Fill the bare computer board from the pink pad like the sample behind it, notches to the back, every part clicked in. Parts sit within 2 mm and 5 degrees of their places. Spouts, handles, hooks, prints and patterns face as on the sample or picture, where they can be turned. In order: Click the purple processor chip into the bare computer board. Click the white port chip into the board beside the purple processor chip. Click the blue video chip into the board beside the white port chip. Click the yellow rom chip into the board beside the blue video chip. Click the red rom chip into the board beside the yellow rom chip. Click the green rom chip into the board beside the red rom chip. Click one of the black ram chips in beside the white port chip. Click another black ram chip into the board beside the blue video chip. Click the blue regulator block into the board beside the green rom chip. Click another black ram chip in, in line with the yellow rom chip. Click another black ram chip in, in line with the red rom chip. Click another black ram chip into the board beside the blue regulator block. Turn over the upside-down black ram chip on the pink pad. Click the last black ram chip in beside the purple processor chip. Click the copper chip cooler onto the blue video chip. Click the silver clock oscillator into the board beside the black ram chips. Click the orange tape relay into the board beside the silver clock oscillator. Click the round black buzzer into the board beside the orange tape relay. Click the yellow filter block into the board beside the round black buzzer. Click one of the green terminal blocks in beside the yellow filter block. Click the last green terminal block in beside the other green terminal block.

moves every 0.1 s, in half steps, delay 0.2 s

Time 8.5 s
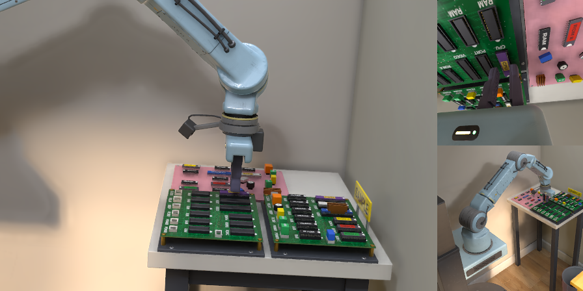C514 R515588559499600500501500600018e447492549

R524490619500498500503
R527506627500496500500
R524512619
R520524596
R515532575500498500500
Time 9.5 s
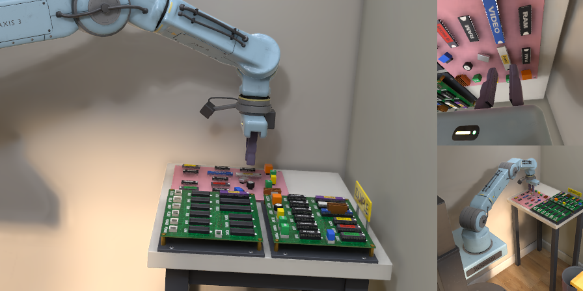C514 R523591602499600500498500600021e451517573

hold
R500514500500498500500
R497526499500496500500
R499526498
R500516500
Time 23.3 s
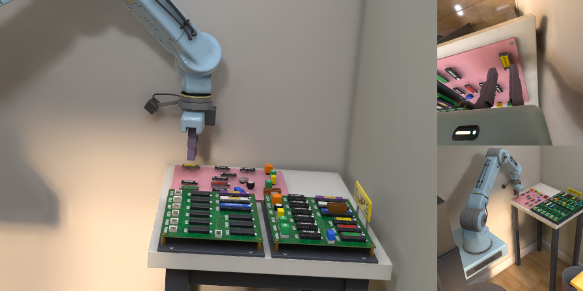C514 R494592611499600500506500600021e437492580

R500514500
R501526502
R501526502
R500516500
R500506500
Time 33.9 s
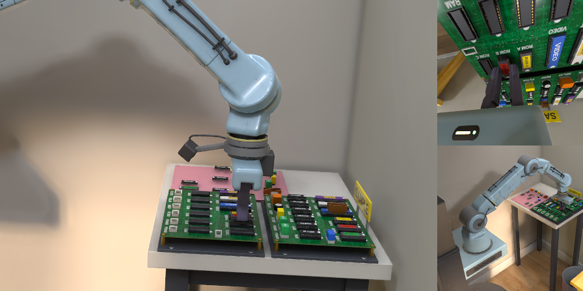C514 R516592522499600501500499600014e449495527

R501520502
R500528500
R500530500
hold
R501528502501500502500
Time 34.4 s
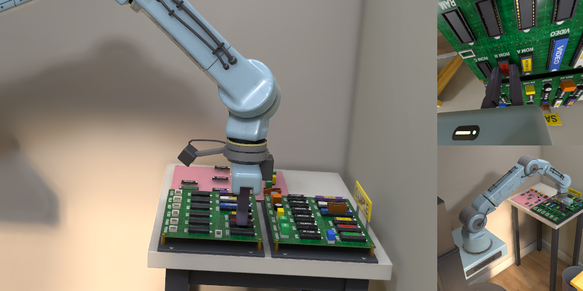C514 R516593522500600500501500600014e450496527

hold
R501526502
R501516502
R501504502
R501502502
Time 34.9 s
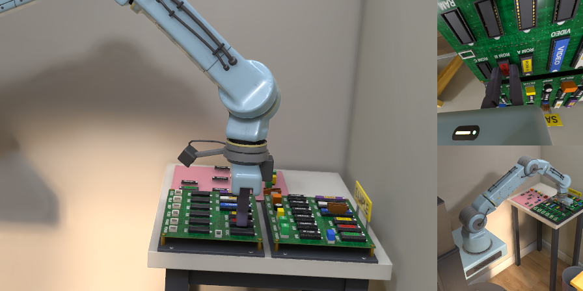C514 R516593522499600500501500600014e450496527

R501502502501500502510
R501502502501500502504
hold
hold
hold
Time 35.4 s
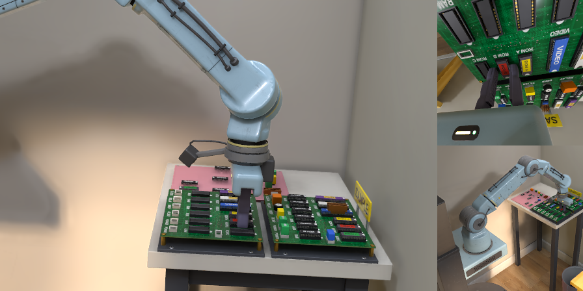C514 R517593522499600501501499600018e450496527

hold
R500482500
R498466504
R487456531
R474460564500498500500
R463472594
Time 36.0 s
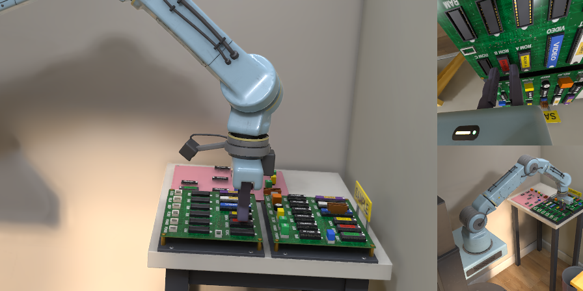C514 R515587524499600501501499600018e448491529

R454486610500498500503
R451496619500496500500
R452502616500496500500
R454510612500496500500
R457516603
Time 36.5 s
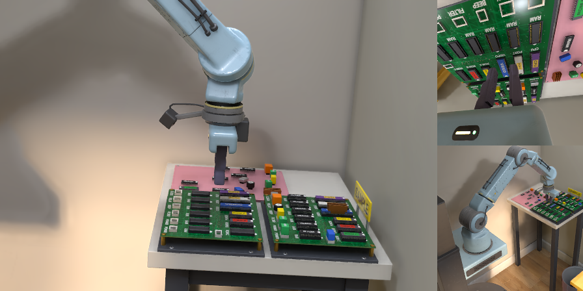C514 R504583550499600501498499600021e441480545

R464522588500498500500
R476528563500498500500
R487532534
R495530513
R498518501
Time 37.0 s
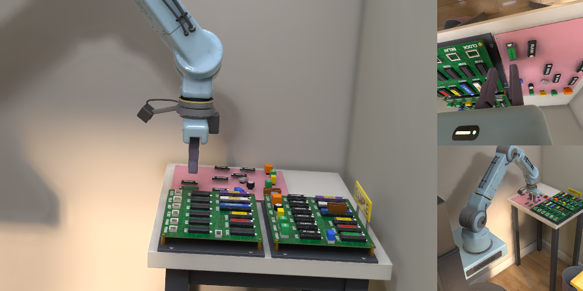C514 R494589573499600500496500600021e439481558

R500506500
hold
hold
R500514500
R501526502500498500500
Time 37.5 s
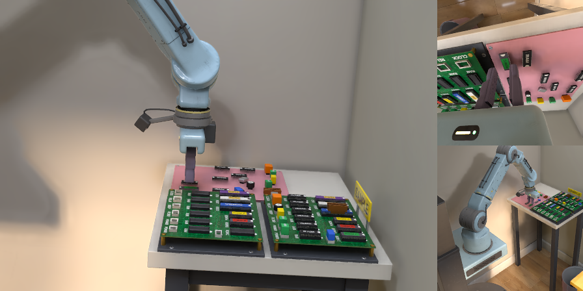C514 R494592574499600500496500600021e439482558

R501526502
R500516500
hold
R500502500500500500479
hold
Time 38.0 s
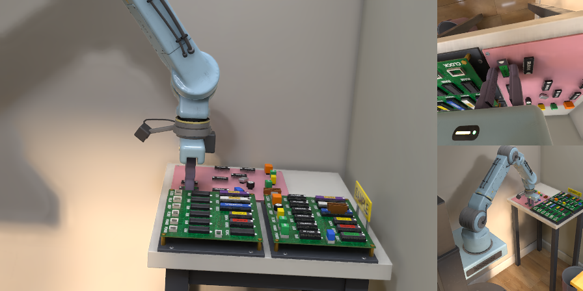C514 R494597574499600500495500600021e441486558

hold
hold
hold
hold
R500484500
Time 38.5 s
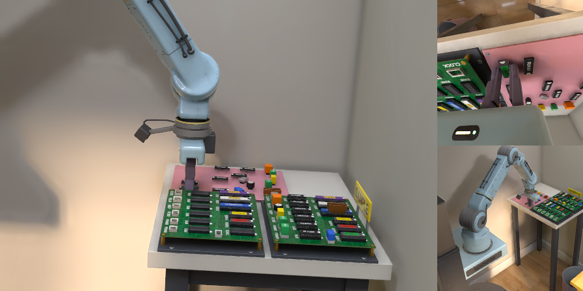C514 R494597574499600500495500600014e441486558

R501468497500502500500
R505460482500510500500
R512462468500522500500
R515468455500540500500
R516478450501558502500
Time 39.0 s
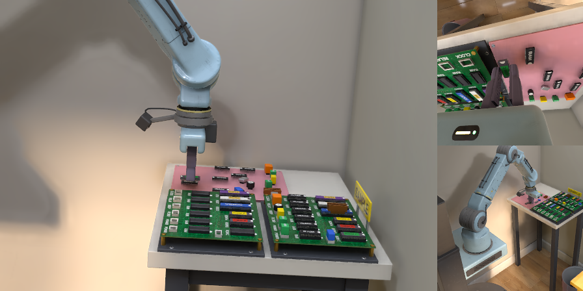C514 R495589570500600500504500600014e439481556

R517484444501578502500
R519488443498590501500
R518490446498594501500
R519492443500598500500
R517494444500596500500
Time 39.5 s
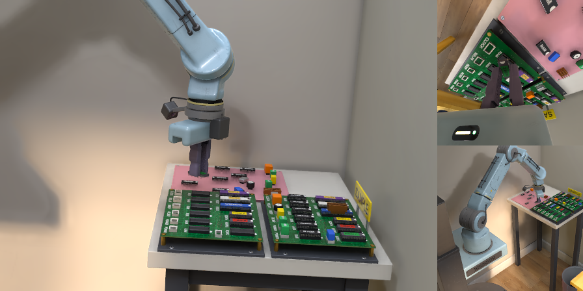C514 R501584554499600501577501564014e439481556

R519496443500596500500
R519496443499596498500
R521496442499598498500
R518500446500596500500
R519500443500596500500
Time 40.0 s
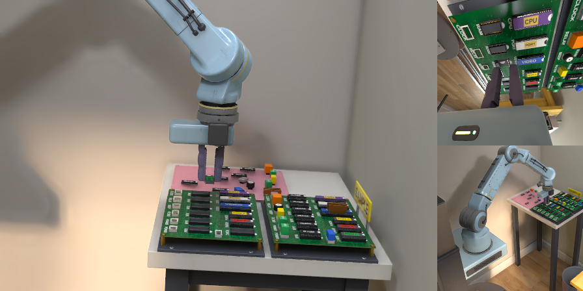C514 R507583539499600501597501477014e442486557

R518500441500598500500
R517500444500596500500
R518502446500594500500
R519504443500590500500
R518506441499578498500
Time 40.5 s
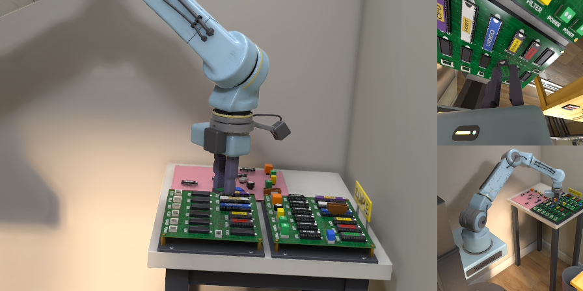C514 R511583525499600501549502413014e447495556

R517508444499560498500
R518514449500538500500
R515522455500522500500
R508528473500510500500
R503528491
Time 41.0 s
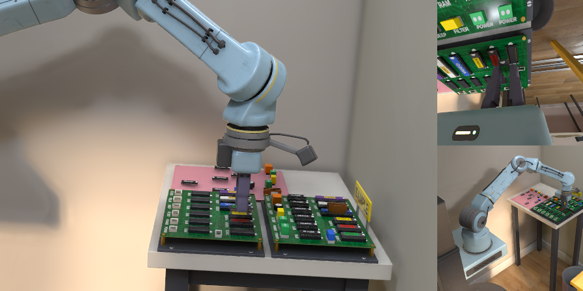C514 R517586511499600501501501400014e453505550

R500516500
hold
R500500500
hold
R500502500
R499506503
R498510504
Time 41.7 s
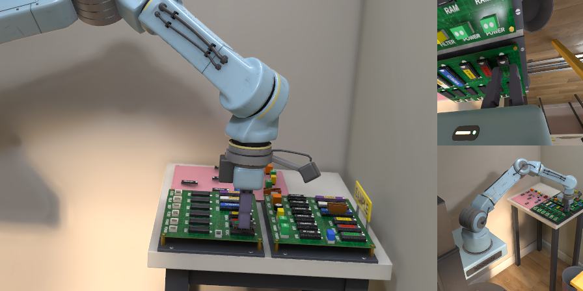C514 R517590509499600501499501400014e454508549

R498514504
R498516501
R500518500
R500526500
hold
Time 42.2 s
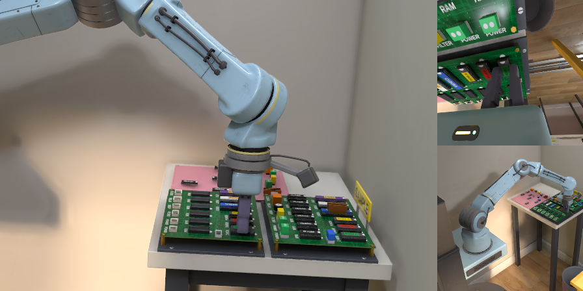C514 R517592510500600501500501400014e455509549

R500526500
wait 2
R500514500
R500504500
R500502500
R500502500500500500510
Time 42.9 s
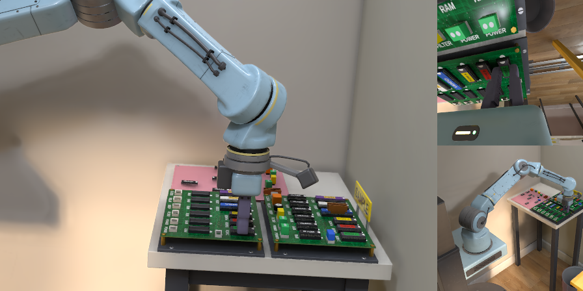C514 R517593510500600502500502400014e455509549

R500502500500500500504
hold
R501500502
hold
hold
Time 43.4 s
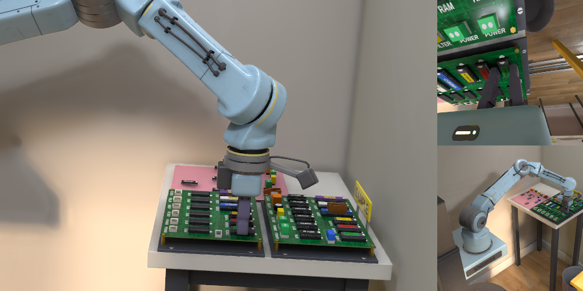C514 R517593510500600501499501400018e455509549

R501484502
R502468506
R497458531
R493462561
R493472592500502500500
R493484609500504500503
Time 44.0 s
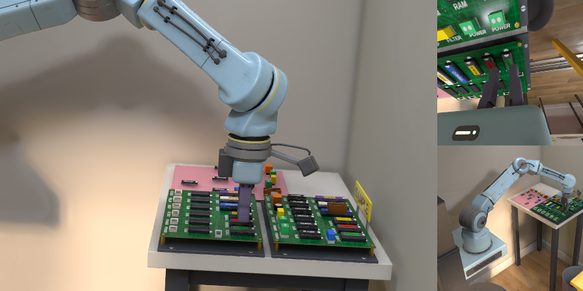C514 R516586514500600502500502400018e452503554

R492492618
R492496618
R491498621500502500500
R490502619
R490504619500504500500
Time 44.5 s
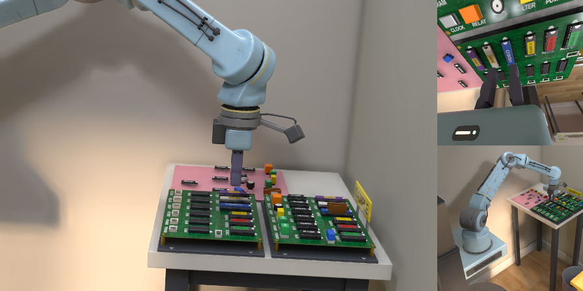C514 R513583548500600501497501400021e444500574

R490508619
R491512616500502500500
R491516606500502500500
R494522587
R497526563
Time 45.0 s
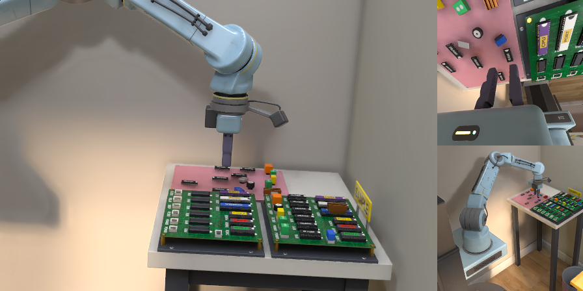C514 R510585577500600501495501400021e436504591

R498528533
R498526511
R498516501
hold
hold
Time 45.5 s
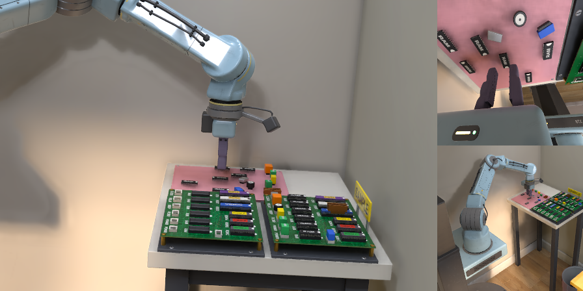C514 R509592588499600501495501400021e435509596

hold
R500514500
R498526501
R498526501
R500516500
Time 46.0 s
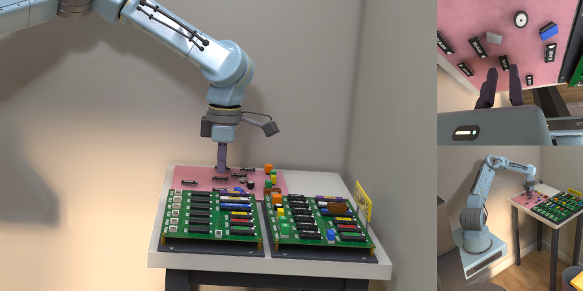C514 R508595588499600501495501400021e435510596

R500508500
R500504500500500500479
hold
R500500500
hold
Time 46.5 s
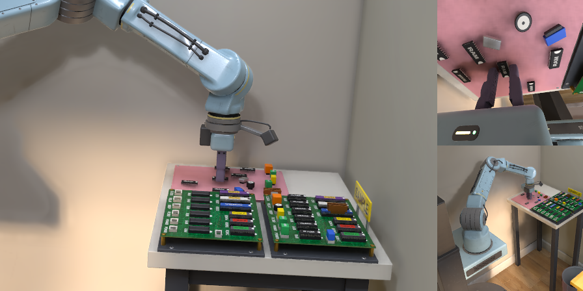C514 R508597588500600501495501400015e436512596

hold
hold
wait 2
R500488500
R500476500
R499470498500496500500
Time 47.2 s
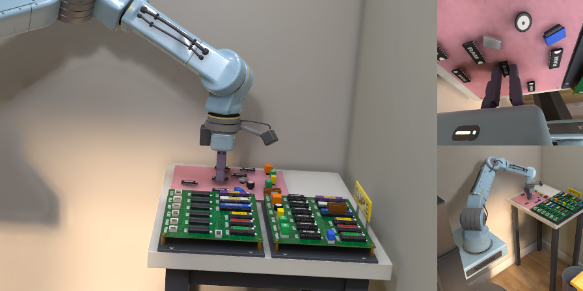C514 R508597588500600501495501400014e435511596

R499474496500490500500
R499474491500476500500
R495474486500458500500
R494478480498440501500
R493482476498426501500
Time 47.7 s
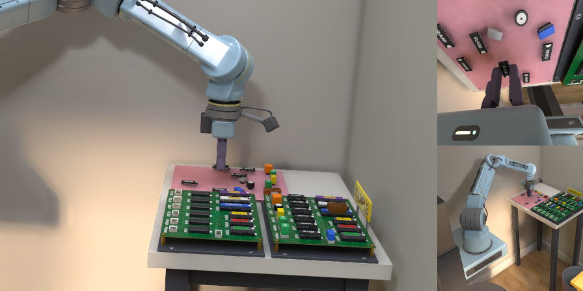C514 R508588587500600501514501401014e434504593

R493486476500414500500
R492488474501410502500
R491490472501406502500
R491492472500406500500
R492492474500406500500
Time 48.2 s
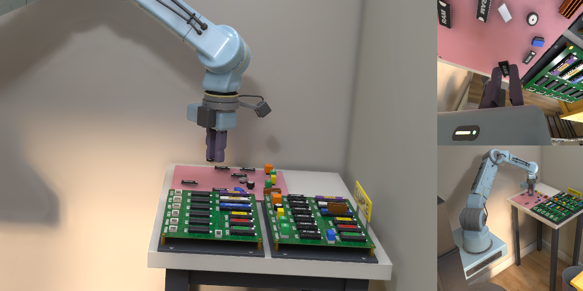C514 R506585580499600501576501435014e436494583

R492494471498406501500
R492496471500406500500
R491498472500406500500
R491496470500406500500
R491498470500406500500
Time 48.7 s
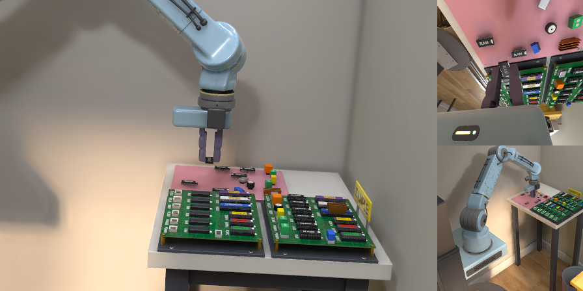C514 R504583572499600501596500527014e437486570

R492500471500406500500
R491502472498408501500
R491502472500414500500
R492506471500420500500
R492508471500436500500
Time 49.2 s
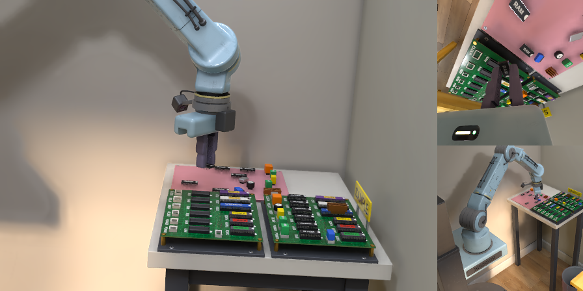C514 R502583564499600500547500588014e439481556

R493510476500452500500
R494516480500470500500
R495522486500486500500
R497524492
R499524498
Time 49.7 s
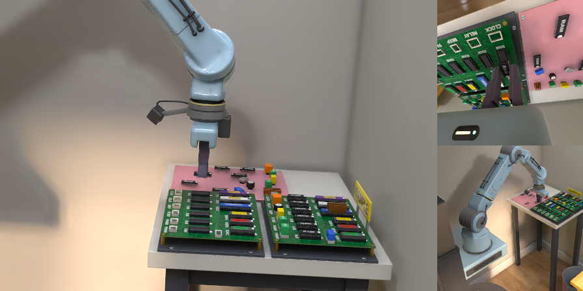C514 R500586558499600501502499600014e441481549

R500516500500500500500
hold
hold
hold
R500504500
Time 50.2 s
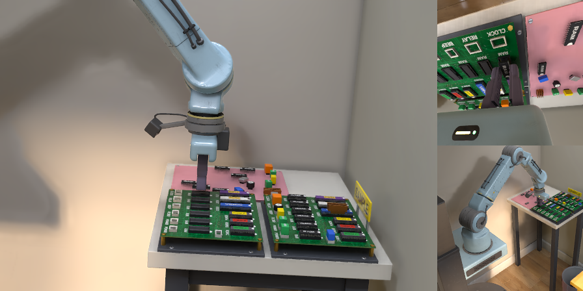C514 R500590557499600501501499600014e442483548

R500508500
R500512500
R500514500
R500516500
R500520500
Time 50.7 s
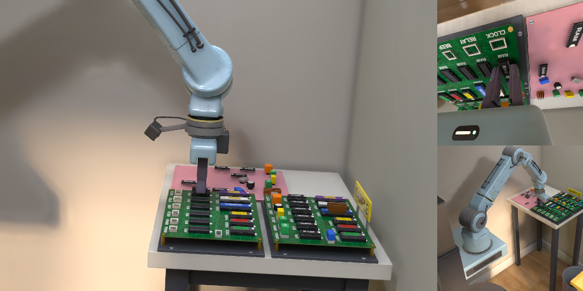C514 R500592557499600501501499600014e443484549

hold
hold
R500524500
R500528500
R500530500
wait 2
R498516501
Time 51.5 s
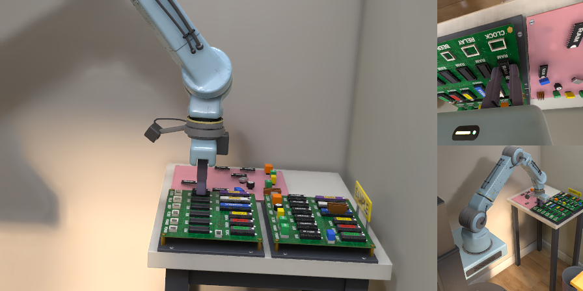C514 R500593557500600500501500600014e443485549

R498504501
R498500501
R499500498500500500510
R499500498500500500504
R500500500
hold
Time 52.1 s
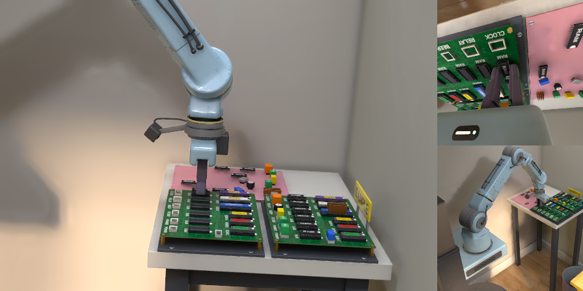C514 R500592557499600500501500600021e443484549

hold
R500492500
R500484500
R500488493
R501496487500500500482
